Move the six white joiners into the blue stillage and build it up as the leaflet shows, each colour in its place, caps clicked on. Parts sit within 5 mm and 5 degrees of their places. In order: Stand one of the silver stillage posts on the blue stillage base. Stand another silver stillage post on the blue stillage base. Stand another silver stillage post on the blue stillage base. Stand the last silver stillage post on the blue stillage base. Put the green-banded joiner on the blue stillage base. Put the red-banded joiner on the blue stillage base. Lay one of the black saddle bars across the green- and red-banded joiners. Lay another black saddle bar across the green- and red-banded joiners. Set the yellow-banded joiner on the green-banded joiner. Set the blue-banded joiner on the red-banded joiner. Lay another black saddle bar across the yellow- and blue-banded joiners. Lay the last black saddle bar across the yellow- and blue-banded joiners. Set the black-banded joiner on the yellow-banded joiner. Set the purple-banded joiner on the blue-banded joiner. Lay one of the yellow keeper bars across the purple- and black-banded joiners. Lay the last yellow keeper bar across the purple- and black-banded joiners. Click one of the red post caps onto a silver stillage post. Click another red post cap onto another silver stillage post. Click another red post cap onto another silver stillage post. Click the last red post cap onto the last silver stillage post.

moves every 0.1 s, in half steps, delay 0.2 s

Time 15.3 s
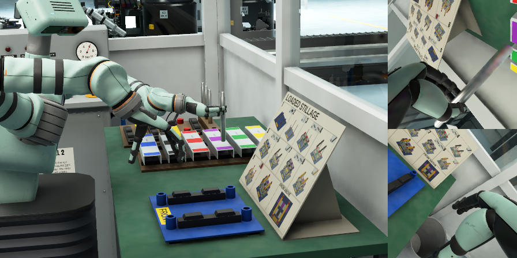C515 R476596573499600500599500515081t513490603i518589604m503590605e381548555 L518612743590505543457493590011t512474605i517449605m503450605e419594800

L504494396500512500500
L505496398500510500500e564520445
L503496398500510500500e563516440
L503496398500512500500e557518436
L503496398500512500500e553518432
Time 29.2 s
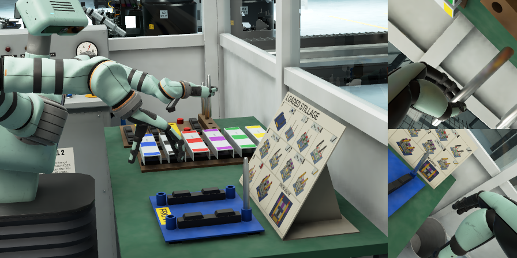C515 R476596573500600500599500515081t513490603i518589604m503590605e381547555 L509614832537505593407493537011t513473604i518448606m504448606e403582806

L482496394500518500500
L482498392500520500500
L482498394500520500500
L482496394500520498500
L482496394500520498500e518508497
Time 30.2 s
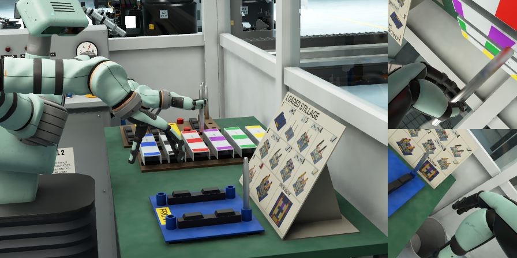C515 R476596573500600500599500515081t513490603i518589604m503590605e381548555 L501612771568506573427493568011t513473604i518448606m504448606e407585805

L483496397500518498500t500492498e551542482
L483496397500520498500e556542474
L481496396500520500500e558544468
L481496396500520500500e561546460
L481496396500520500500e564546453
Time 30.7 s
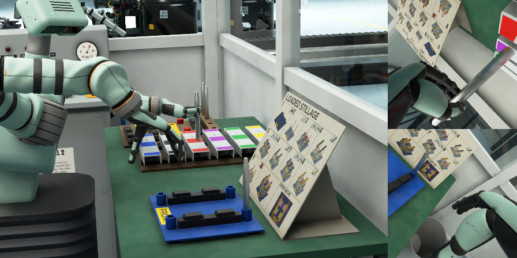C515 R476596573499600500599501515081t513490603i518589604m503590605e381548555 L497612744579505561439493579011t513473605i518449606m504449606e418594801

L481496396500520500500e564544447
L483496397500520500500e563540438
L483496397500520500500e559536432
L481496396500518500500e557534428
L481496398500518498500e554526424
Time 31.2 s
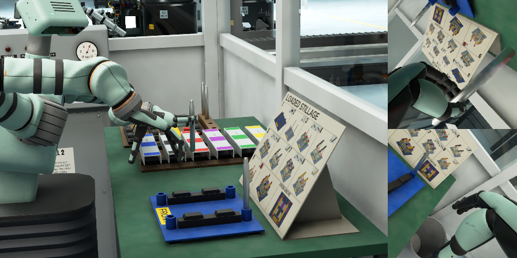C515 R476596573500600500599500515081t513490603i518589604m503590605e381548555 L493612714589506546455493589011t512473605i518449606m504449605e436607787

L481496398500520500500e548520423
L483494399500520500500e542514423
L483496399498520500500e538508423
L481496398498520500500e534502422
L481496398500520500500e530498422
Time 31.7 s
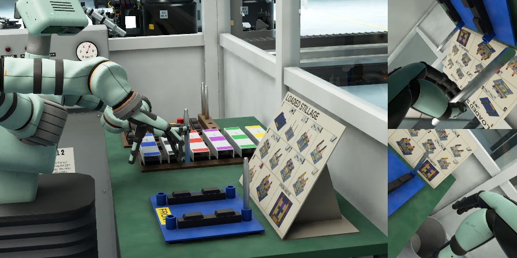C515 R476596572499600500599500515081t513490603i518589604m503590605e381547555 L488612681596505528473493596011t512473605i518449606m504449605e452615760

L483496399500520500500e526492424
L483496399500522500500e523488426
L483496399500522500500e519482425
L483494399500520500500e515478427
L483494399500520502500e511474427
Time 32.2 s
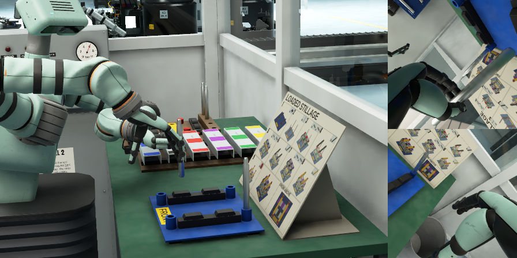C515 R476596572499600500599501515081t513490603i518589604m503590605e381548555 L484611652599505509491493599011t512473605i518449606m504449605e459614738

L483496401500520502500e507474428
L485498403498520500500e503474432
L487500407498520500500e499472436
L489512425500518500500
L491530453500512500500
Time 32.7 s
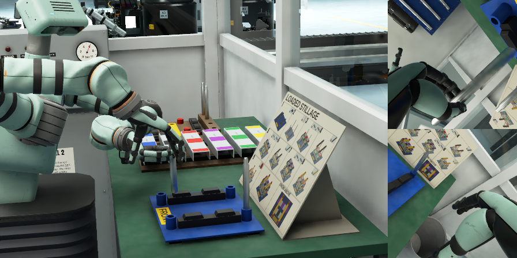C515 R476596572499600500599500515081t513490603i518589604m503590605e381547555 L481611625600505494506493600011t512473605i518449606m504449605e460609720

L495530480
L498514496
L500500502
hold
L498496502500502500500
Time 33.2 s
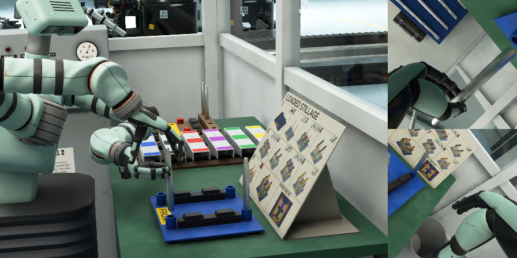C515 R476596572499600500599500515081t513490603i518589604m503590605e381547555 L479617613599505485515493599011t512473605i518449606m504449605e458608712

hold
hold
L496508500e500496494
L494516498e501494490
L496510498
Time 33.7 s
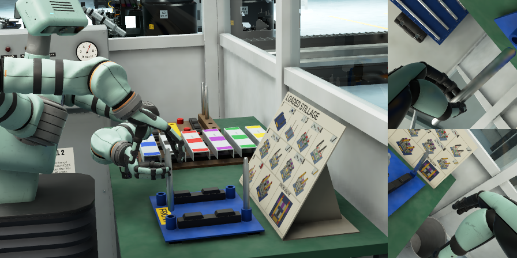C515 R476596572499600501599500515081t513490603i518589604m503590605e381547555 L479617613599505485516493598011t512473605i518449606m504449605e458608713

hold
hold
hold
hold
Lt502491498m500504498
L498496504
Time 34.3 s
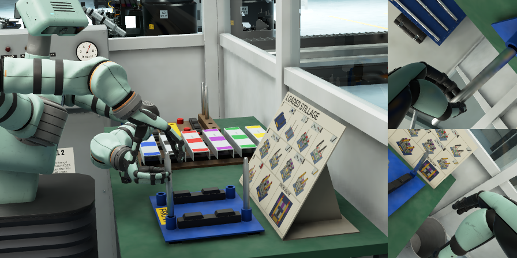C515 R476596572500600501599500515081t513490603i518589604m503590605e381548555 L479620612599505485516493598011t512473605i518449606m504449605e459607712

hold
L496498504
hold
L498496502
hold
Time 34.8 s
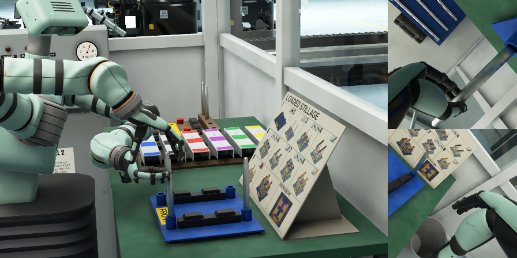C515 R476596572499600501599500515081t513490603i518589604m503590605e381548555 L478620612599505485516493598011t513473605i518449606m504449605e459608712

L496494504
L493494508
hold
hold
L498496502
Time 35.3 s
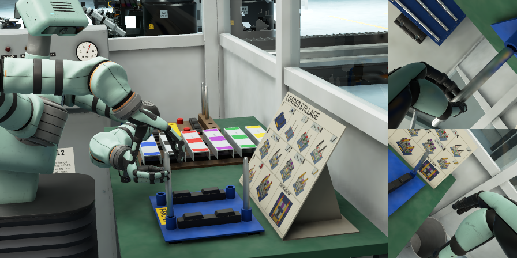C515 R476596572499600501599500515081t513490603i518589604m503590605e381548555 L478620613599505485516493598011t513473605i518449606m504449605e459608713

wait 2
L498498502t500491498m500503499
L498500502
L498504502
L498506502
L498504502
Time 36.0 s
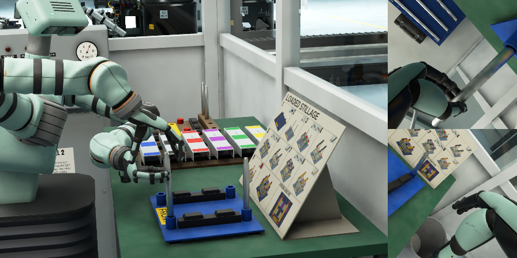C515 R476596572499600501599500515081t513490603i518589604m503590605e381548555 L478621613599505485516493598011t513473605i518449606m504449605e459608713

hold
hold
hold
L498504502500500502500e500494496
L498512502e502490496
L500516502500500502500e500490496
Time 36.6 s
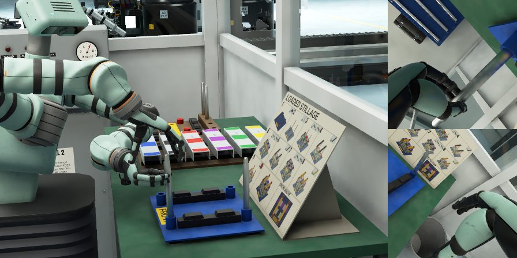C515 R476596572499600501599500515081t513490603i518589604m503590605e381548555 L478622613599505485516493598011t513473605i518449606m504449605e458609713

L500518502498500502500e500494496
L500516502498500502500e500500496
L498512502e498506498
L498506502e498502498
hold
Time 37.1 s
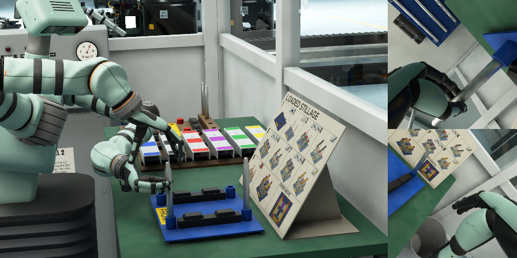C515 R476596572499600501599500515081t513490603i518589604m503590605e381547555 L479627613599507485516494599011t513473605i518449606m504449605e459607712

hold
hold
L498494502t500495499i500503499m500501500
Lt499500500i500501500m500501500
Lt500501500i500499500m500499500
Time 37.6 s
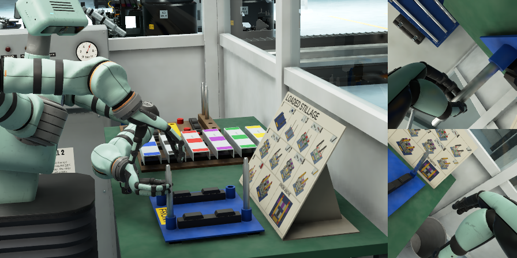C515 R476596572499600501599500515081t513490603i518589604m503590605e381547555 L478628613599507485516494599011t513473605i518449606m504449605e458608712

Lt500502500i500498500m500498500
L498496502t500502500i500497500m500497500
L494496504t500503500i500497500m500497500
L467498510t500507500i500493500m500492500
L444496522500498498500t500505499m500494499
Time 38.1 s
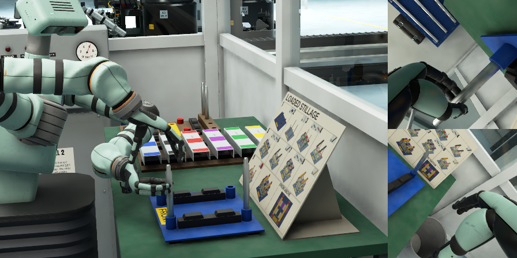C515 R476596572499600501599500515081t513490603i518589604m503590605e381547555 L478628613599507485516494599017t513476605i518446606m504446605e458608712

L462488551502492494500m500496500
L492480582503488488500i500499499e506512553
L511478597503484486500e511502567
L521476600503482486500
L525476600503482484500
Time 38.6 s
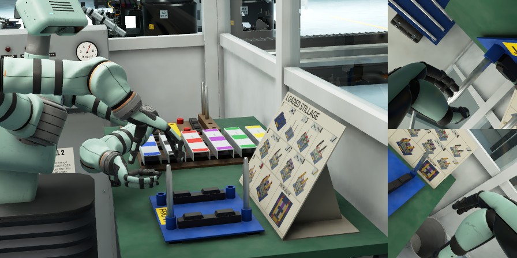C515 R476596572500600501599500515081t513490603i518589604m503590605e381547555 L471625627600502490510492599028t513481605i518440605m504440605e458612719

L525474600503484484500e502494576
L523476600503484484500e500488578
L525476600503482484500e494486578
L525476600503482484500e490482578
L523476600503482484500e486480579
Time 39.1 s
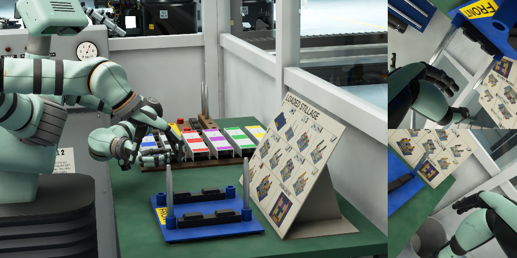C515 R476596572500600501599500515081t513490603i518589604m503590605e381548555 L478619654599489504494488599028t513481604i518440605m504440605e459611740

L525476600503482484500e482476581
L525474600503482484500e476470580
L525474600503482484500e472466578
L525476600505482486500
L525476600505484486500
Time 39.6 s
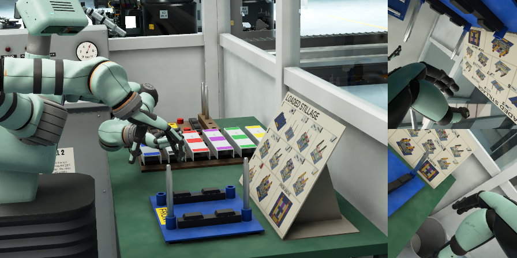C515 R476596572499600501599500515081t513490603i518589604m503590605e381547555 L486612685594473520476487596028t513481604i518440605m504440605e453602767

L523476600503484484500e457460571
L523476598503484484500e453460563
L525476598503482484500e449464560
L523476598503482486500e448462552
L523476598503484486500e446464546
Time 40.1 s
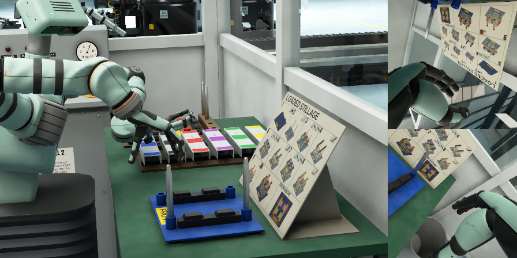C515 R476596572500600501599500515081t513490603i518589604m503590605e381548555 L492606710587461531462487591028t513481604i518440605m504440605e444593783

L525474598503484484500e449466540
L525476598503484486500e449472534
L523476598503484486500e452476529
L523476598503484486500e456478523
L523478598503484486500e461484519
